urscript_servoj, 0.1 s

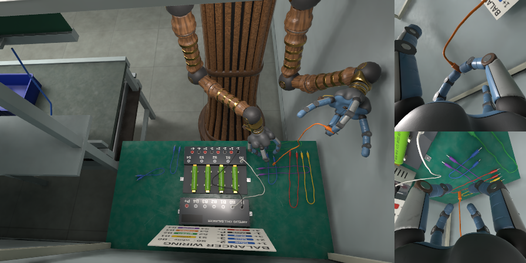R joints -18 1 -24 107 1 -78 -47, 519 163 197, 36 34 -87, -6 94 35, 60, tips 0 -39 179, 39 0 179, 0 40 179, -40 0 179. L joints 9 8 29 139 73 -83 -28, 606 296 678, 83 -56 -1, -6 -7 -100, 4, tips 0 12 161, 115 0 177, 0 -12 162, -115 0 177. Torso joints 623. Base. Camera 934 -63 1466, -39 -11 -92, -4 99 -10
servoj([-0.3228, 0.0182, -0.4206, 1.8719, 0.0198, -1.3678, -0.8228]) # right
rq_move(177) # right
set_thumb([0.000, -0.039, 0.179]) # right
set_index([0.039, 0.000, 0.179]) # right
set_middle([0.000, 0.040, 0.179]) # right
set_ring([-0.040, 0.000, 0.179]) # right
servoj([0.1547, 0.1374, 0.5036, 2.4313, 1.2676, -1.4547, -0.4920]) # left
rq_move(249) # left
set_thumb([0.000, 0.012, 0.161]) # left
set_index([0.115, 0.000, 0.177]) # left
set_middle([0.000, -0.012, 0.162]) # left
set_ring([-0.115, 0.000, 0.177]) # left
set_torso([0.623])
set_base([0.000, 0.000, 0.0000])

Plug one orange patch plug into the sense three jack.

servoj([-0.3422, 0.0366, -0.4383, 1.8485, 0.0120, -1.3561, -0.7857]) # right
set_ring([-0.039, 0.000, 0.179]) # right
servoj([0.1227, 0.1991, 0.5474, 2.4457, 1.2556, -1.5066, -0.4437]) # left
rq_move(255) # left
set_thumb([0.000, 0.001, 0.152]) # left
set_middle([-0.001, 0.006, 0.147]) # left
set_base([0.000, 0.000, 0.0004])
